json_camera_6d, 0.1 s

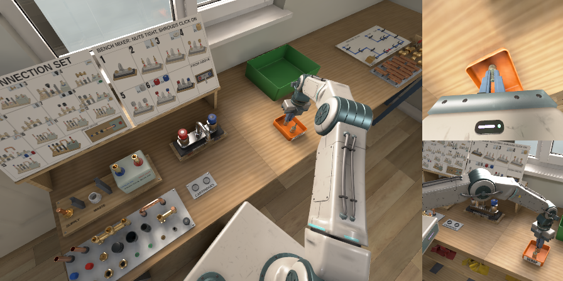R 386 -109 957, 0 52 85, 99 -13 8, 7. Base. Head 41 58. Camera 797, 0 -53 -85
{"arm": {"position": [0.386, -0.109, 0.957], "rotation": [-0.156, -0.842, 0.517, 0.988, -0.132, 0.084], "gripper": 0.007}, "base": [0.000, 0.000, 0.000], "head": [0.718, 1.012]}

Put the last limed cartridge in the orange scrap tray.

{"arm": {"position": [0.386, -0.109, 0.957], "rotation": [-0.156, -0.842, 0.517, 0.988, -0.132, 0.084], "gripper": 0.026}, "base": [0.000, 0.000, 0.000], "head": [0.716, 1.011]}
